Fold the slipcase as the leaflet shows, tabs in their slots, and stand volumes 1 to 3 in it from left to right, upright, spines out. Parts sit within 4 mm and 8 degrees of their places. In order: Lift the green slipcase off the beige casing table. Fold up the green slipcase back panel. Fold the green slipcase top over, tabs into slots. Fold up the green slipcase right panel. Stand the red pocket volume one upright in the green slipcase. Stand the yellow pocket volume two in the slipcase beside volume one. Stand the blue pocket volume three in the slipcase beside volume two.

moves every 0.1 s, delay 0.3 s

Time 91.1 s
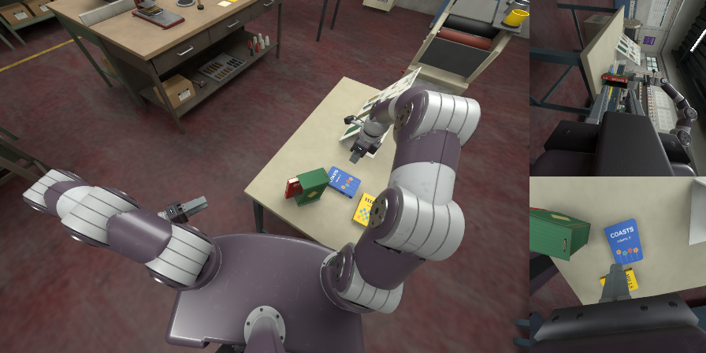C559 R587657362500600499568500574000e570559309 L445675325582510556512401500032e389600298

L500499498
hold
hold
hold
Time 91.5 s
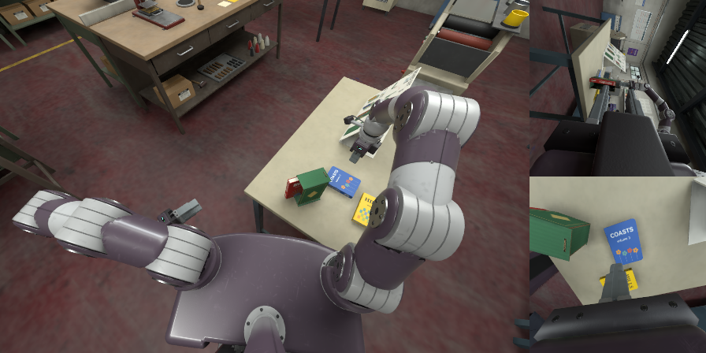C559 R587657362500600500567500574000e569559309 L441673323578500563500400500032e385605288

B500499500
B496492499
B489480497
B482468494
B476458493
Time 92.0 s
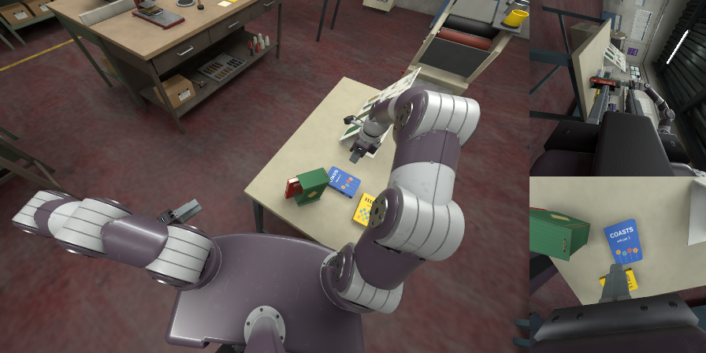C559 R587657362500600500567500574000e570559309 L441673322578500563500400500032e385605288

B473453492
L501499499 B474454492
B477459493
B483469495
